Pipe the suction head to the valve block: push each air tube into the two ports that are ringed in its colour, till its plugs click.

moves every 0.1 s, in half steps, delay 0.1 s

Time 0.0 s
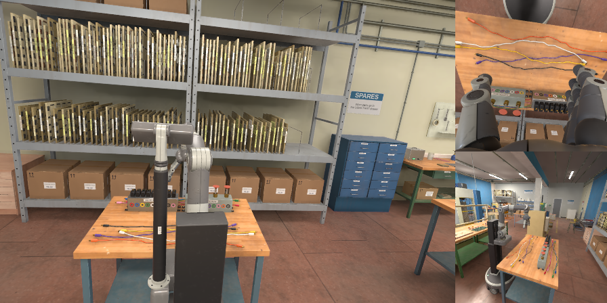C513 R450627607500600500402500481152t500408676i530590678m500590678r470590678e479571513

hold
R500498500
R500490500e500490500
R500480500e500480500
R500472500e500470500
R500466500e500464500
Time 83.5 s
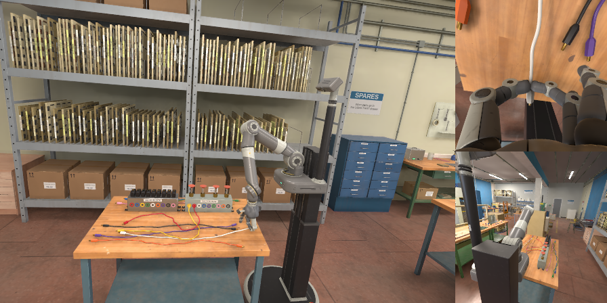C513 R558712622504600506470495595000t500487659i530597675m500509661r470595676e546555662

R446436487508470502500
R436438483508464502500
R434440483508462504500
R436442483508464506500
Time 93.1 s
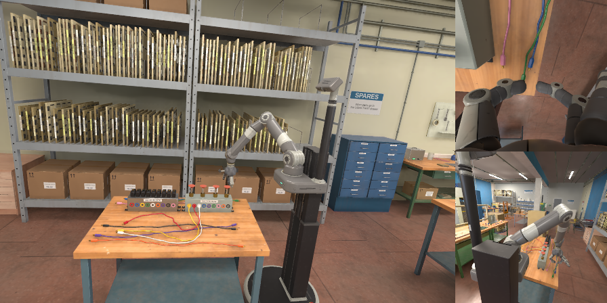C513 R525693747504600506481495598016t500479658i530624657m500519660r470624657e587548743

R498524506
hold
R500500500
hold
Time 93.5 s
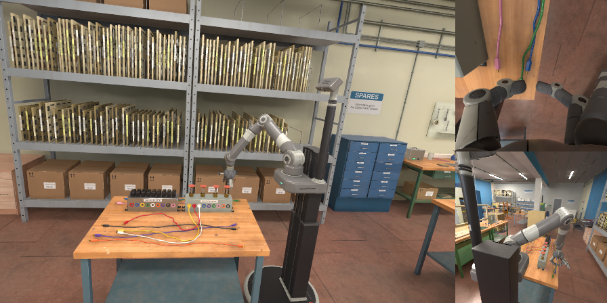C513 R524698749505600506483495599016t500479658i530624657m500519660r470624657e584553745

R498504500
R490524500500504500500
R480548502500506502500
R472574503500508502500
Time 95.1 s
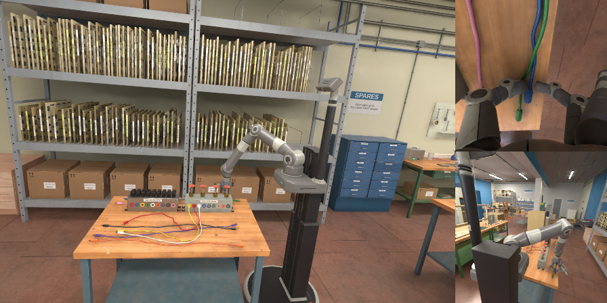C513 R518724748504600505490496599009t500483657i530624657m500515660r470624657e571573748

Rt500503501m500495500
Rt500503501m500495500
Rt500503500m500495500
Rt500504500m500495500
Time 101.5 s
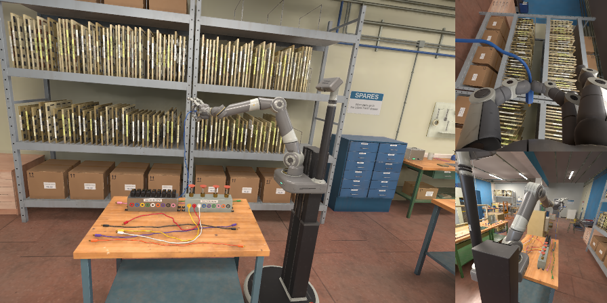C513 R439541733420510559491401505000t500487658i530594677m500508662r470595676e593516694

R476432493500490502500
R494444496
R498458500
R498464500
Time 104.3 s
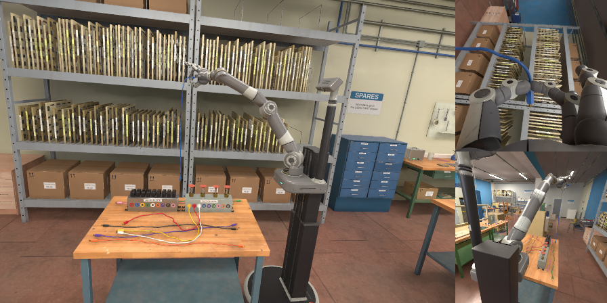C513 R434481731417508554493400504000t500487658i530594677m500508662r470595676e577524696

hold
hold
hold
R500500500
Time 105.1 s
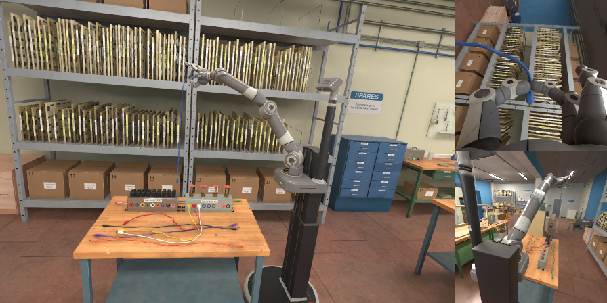C513 R434481731416508554493400505000t500487658i530594677m500508662r470595676e577524696

hold
hold
hold
hold
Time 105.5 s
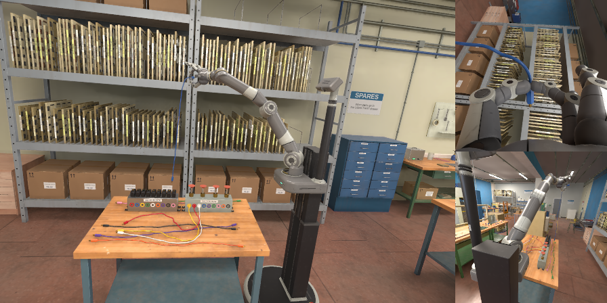C513 R434481731416508554493400505000t500487658i530594677m500508662r470595676e577524696

hold
hold
hold
hold
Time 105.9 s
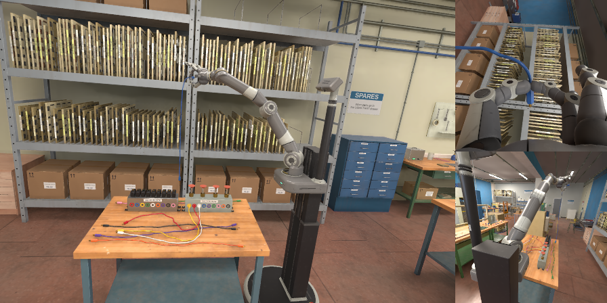C513 R434481731416508554493400505000t500487658i530594677m500508662r470595676e577524696

hold
hold
hold
hold
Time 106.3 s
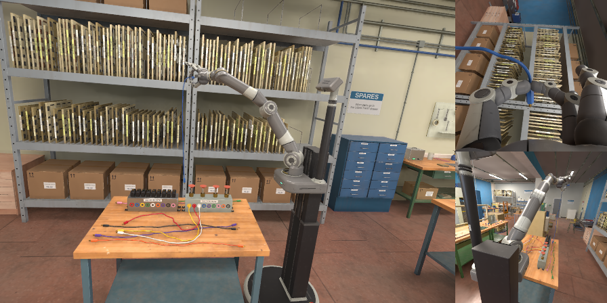C513 R434481731416508554493400505000t500487658i530594677m500508662r470595676e577524696

hold
hold
hold
hold
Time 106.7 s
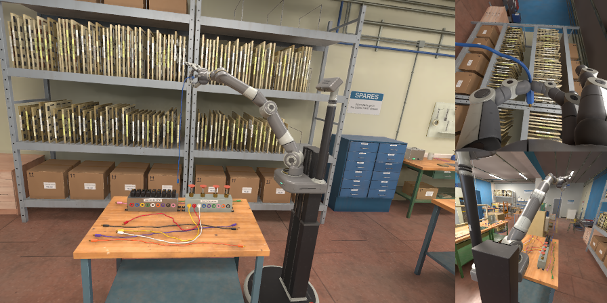C513 R434481731416508554493400505000t500487658i530594677m500508662r470595676e577524696

hold
hold
hold
hold
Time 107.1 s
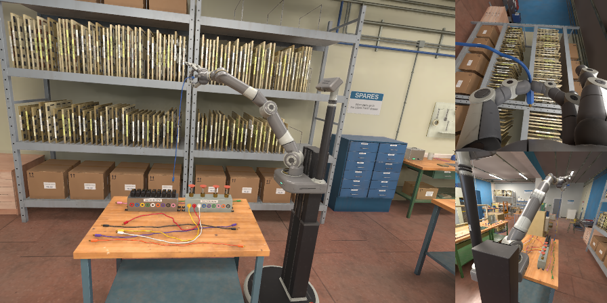C513 R434481731416508554493400505000t500487658i530594677m500508662r470595676e577524696

hold
hold
hold
hold
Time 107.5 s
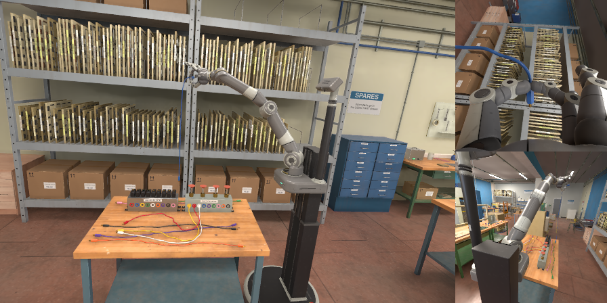C513 R434481731416508554493400505000t500487658i530594677m500508662r470595676e577524696

hold
hold
hold
hold
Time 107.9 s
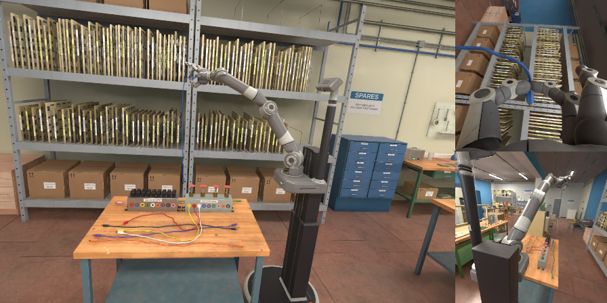C513 R434481731416508554493400505000t500487658i530594677m500508662r470595676e577524696

hold
hold
R503500474500498500500
R503500444500494498500
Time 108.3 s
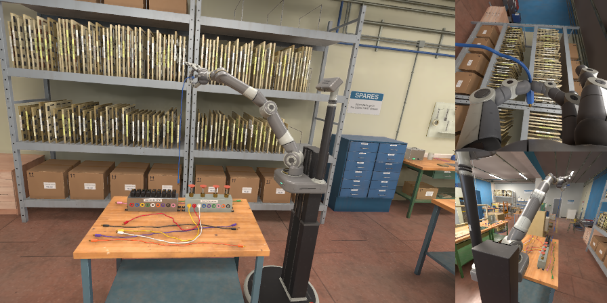C513 R434481731416508554493400505000t500487658i530594677m500508662r470595676e577524696

R506498416500490500500
R506498402498488500500
R506498402498488500500
R504500402500488500500
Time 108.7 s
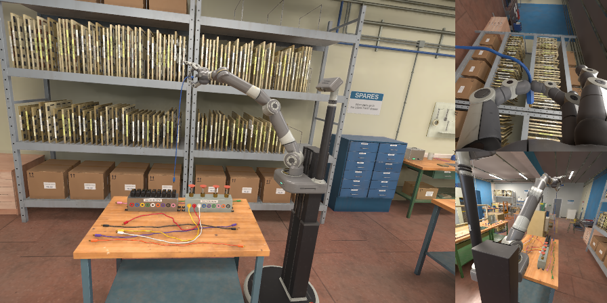C513 R435481712413509548492400504000t500487658i530594677m500508662r470595676e581521692

R504500400500488500500
R506498398500488498500
R506500398500486498500
R506500398500486500500
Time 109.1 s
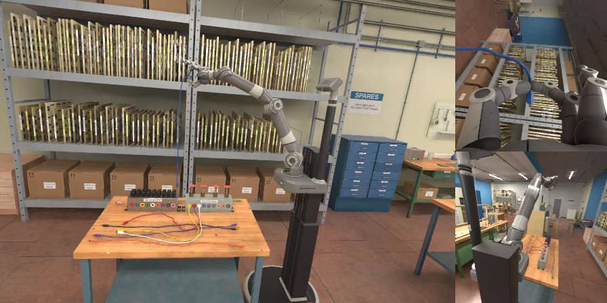C513 R436481689409509540491400503000t500487658i530594677m500508662r470595676e584519687

R506498402500488500500
R504498400500488500500
R504500400498488500500
R504500400498486500500
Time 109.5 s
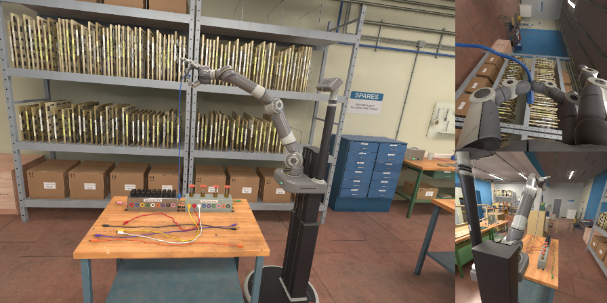C513 R437481667405509531491400502000t500487658i530594677m500508662r470595676e584518681

R506500400500486500500
R504502402500488502500
R490510408500490504500
R470524419502490506500
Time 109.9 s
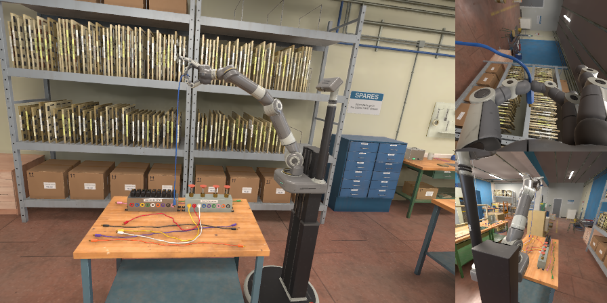C513 R438481645403509522492400502000t500487658i530594677m500508662r470595676e581520675

R443544449502494510500
R420560478502498512500
R412568492504500514500
R412570492504500516500
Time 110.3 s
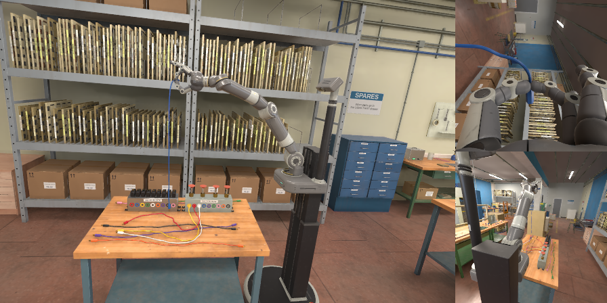C513 R424491635402502519498400500000t500487658i530594677m500508662r470595676e572526670

R414568488502500516500
R416568488502500516500
R428570490502500514500
R446572495502500510500
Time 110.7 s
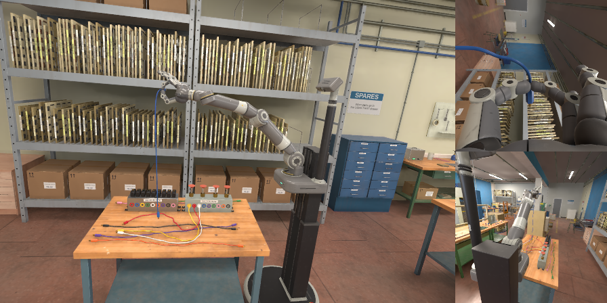C513 R405507633402491519509400498000t500487658i530594677m500508662r470595676e559538664

R476570499502500504500
R500570502500500498500
R514570504498500494500e511482528
R522574504498500492500
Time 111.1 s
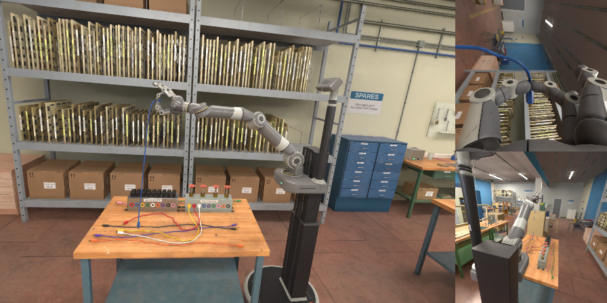C513 R401523632403489519511401498000t500487658i530594677m500508662r470595676e555542664

R536580507498500488500
R552586507496500482500
R560586505496500480500
R560588503496500480500
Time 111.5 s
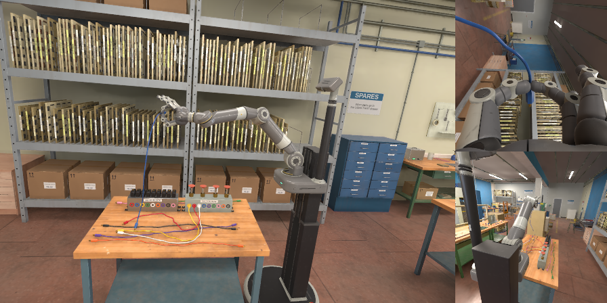C513 R410541633402499519501400500000t500487658i530594677m500508661r470595676e561535670

R556592501496500480500
R554592497494502478500e526478513
R554590493494502478500e520484510
R554590489496500478500e518486504
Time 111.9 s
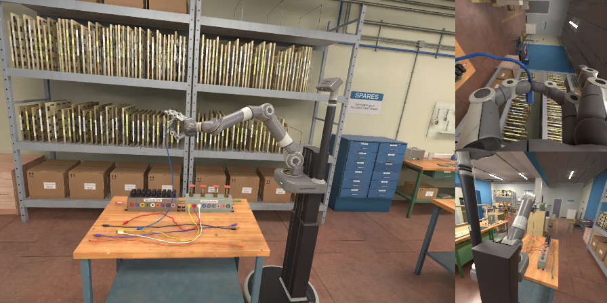C513 R423561633403513519487401503000t500487658i530594677m500508661r470595676e569528674

R554592487497500476500e516490500
R554590487495500476500e514492500
R554590489494500478500e510494500
R552590489496500478500e506496500
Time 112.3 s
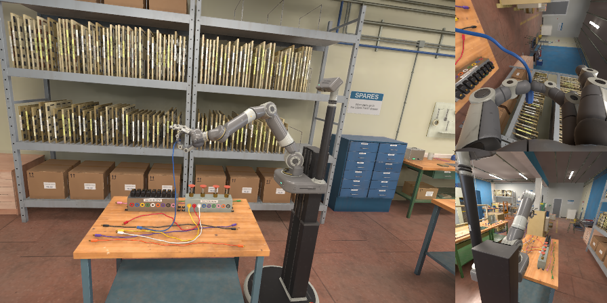C513 R435582630406529517471404506000t500487658i530594677m500508661r470595676e572525674

R552592489496500478500e500498500
R552592487496500478500
R552590489496500478500
R552590489494500478500
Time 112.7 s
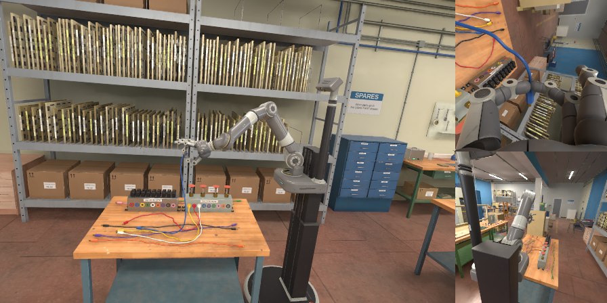C513 R447603628412544516456410508000t500487658i530594677m500508661r470595676e573525674

R552592491494500478500
R550592493496498478500e486512506
R550594497497496476500e482514512
R548596503497496476500
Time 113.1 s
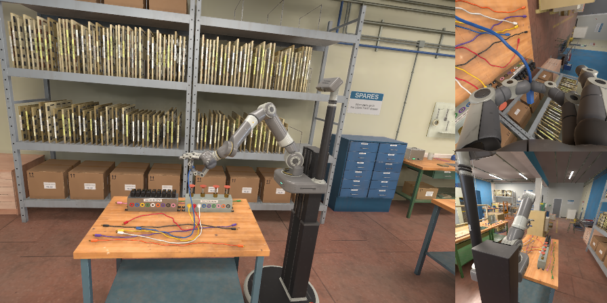C513 R458624626420558513442419510000t500487658i530594677m500508661r470595676e571526674

R544596507494494478500
R540598513494492478500
R538598519496490478500e471526527
R535598525498488478500e467530533
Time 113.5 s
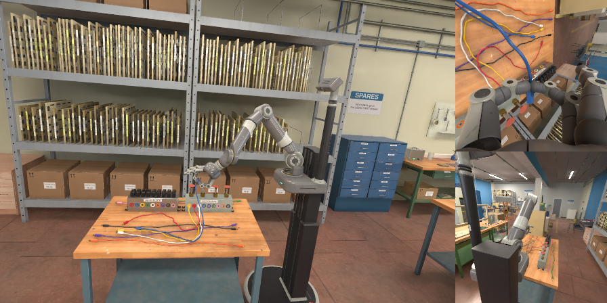C513 R468646628430571508429430509000t500487658i530594677m500508661r470595676e566530677

R531598529496486478500e467532535
R529598533496486478500e467536537
R525596535498486480500e465542539
R525598539498484480500e465546539
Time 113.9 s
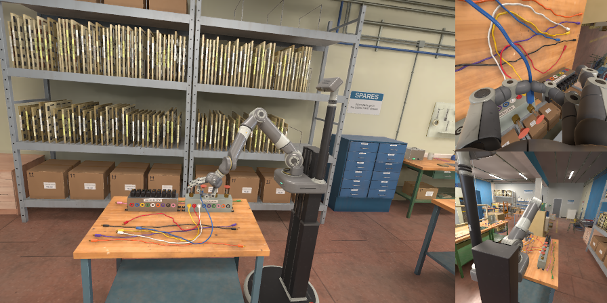C513 R475668634442582500418442502000t500487658i530594677m500508661r470595676e559537684

R523596543500484480500e465548539
R519592548500486480500e467550539
R515588556500490484500e473550543
R509584566500492486500
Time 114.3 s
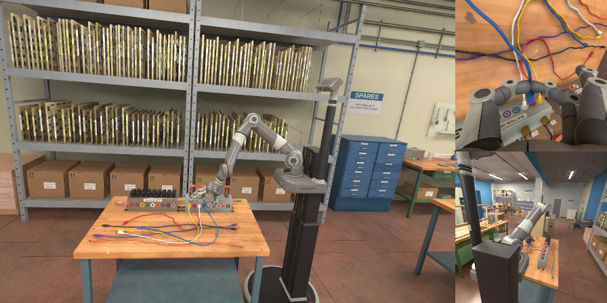C513 R480689644455589495411455492000t500487658i530594677m500508661r470595676e551548693

R505570566500492490500
R499558564500496494500
R497548564500498496500e491534538
R493540560500498496500e495532538
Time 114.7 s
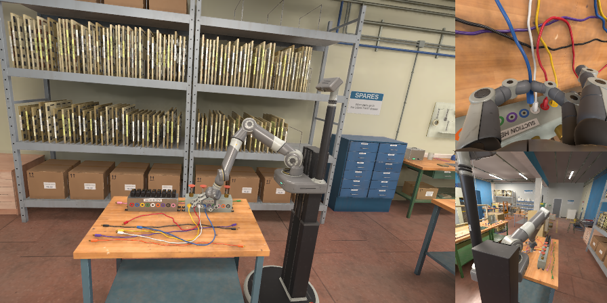C513 R481704658462592493409461488000t500487658i530594677m500508661r470595676e547558701

R493534554e497526530
R495526542
R498514522
hold
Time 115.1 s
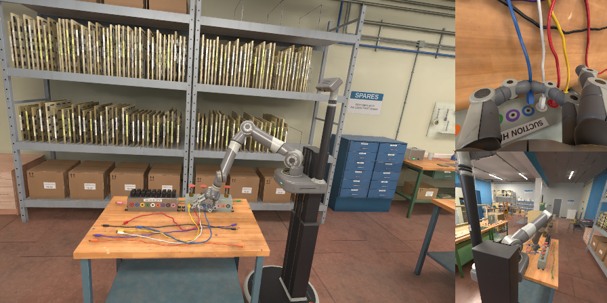C513 R479711669463593493408463487000t500487658i530594677m500508661r470595676e546564708

hold
hold
hold
R500500504498502498500
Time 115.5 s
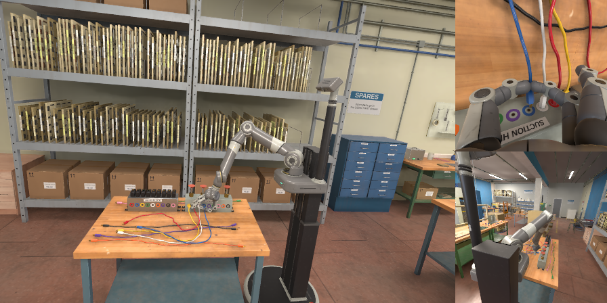C513 R479711669463593493408463488000t500487658i530594677m500508661r470595676e546564708

R498500508496504498500
R496502508494504500500
R498502508494504500500
R500502508494504500500
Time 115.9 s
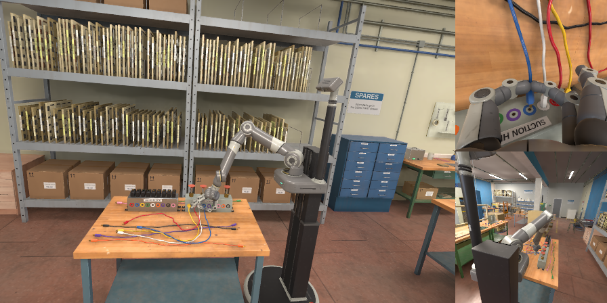C513 R479712670464593491407463491000t500487658i530594677m500508661r470595676e546564709

R498500508494504500500
R498500508
R498500508
R500500508
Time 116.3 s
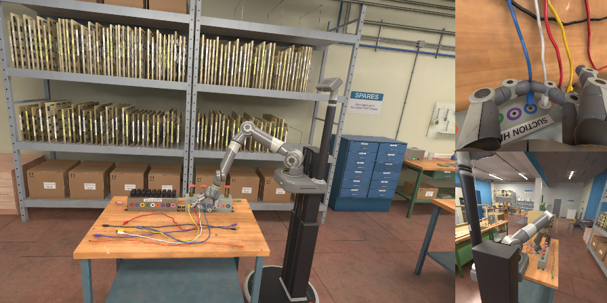C513 R479712672464592488407463494000t500487658i530594677m500508661r470595676e547565711

R500500510
R500500510
R500500508
R500500506
